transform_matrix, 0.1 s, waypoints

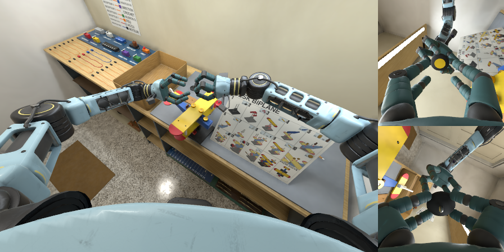R 521 19 342, 13 97 -22, -37 25 89, 27, tips 19 -21 109, 19 21 109, -19 22 109, -19 -22 109. L 523 54 332, -7 -98 21, -24 -18 -95, 41, tips 19 28 131, 19 -28 131, -19 -29 131, -19 28 131. Base. Head 5 57. Camera 125 6 692, 54 4 -84, 8 -100 0
right matrix: -0.918 -0.375 0.130 0.521 0.035 0.250 0.968 0.019 -0.395 0.893 -0.216 0.342; gripper: 0.027; thumb: 0.019 -0.021 0.109; index: 0.019 0.021 0.109; middle: -0.019 0.022 0.109; ring: -0.019 -0.022 0.109
left matrix: -0.969 -0.237 -0.075 0.523 0.120 -0.185 -0.975 0.054 0.217 -0.954 0.207 0.332; gripper: 0.041; thumb: 0.019 0.028 0.131; index: 0.019 -0.028 0.131; middle: -0.019 -0.029 0.131; ring: -0.019 0.028 0.131
base: 0.000 0.000 0.000
head: 0.080 0.998

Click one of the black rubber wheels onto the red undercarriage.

right matrix: -0.917 -0.376 0.133 0.521 0.035 0.257 0.966 0.019 -0.397 0.890 -0.223 0.343; gripper: 0.011; thumb: 0.019 -0.013 0.104; index: 0.019 0.004 0.097; middle: -0.019 0.004 0.097; ring: -0.019 -0.004 0.097
left matrix: -0.970 -0.229 -0.077 0.523 0.121 -0.184 -0.976 0.054 0.209 -0.956 0.206 0.332; ring: -0.019 0.029 0.131
head: 0.071 0.997
